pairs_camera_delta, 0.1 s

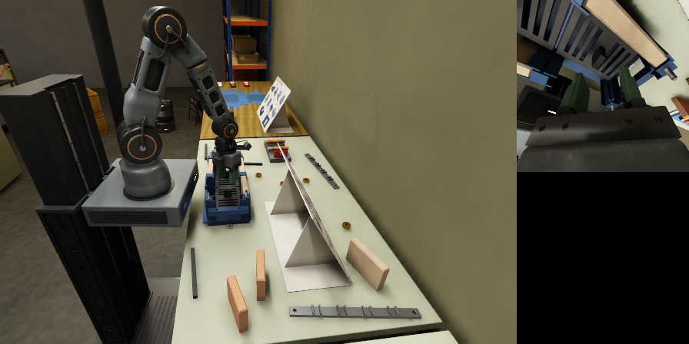R -113 18 1019, 0 89 46, 82 27 -51, 46. Base. Camera 682, 2 -86 -51

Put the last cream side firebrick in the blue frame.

position x=-1 y=+0 z=+0 | base forward=+6 left=+0 turn_left=+0.1
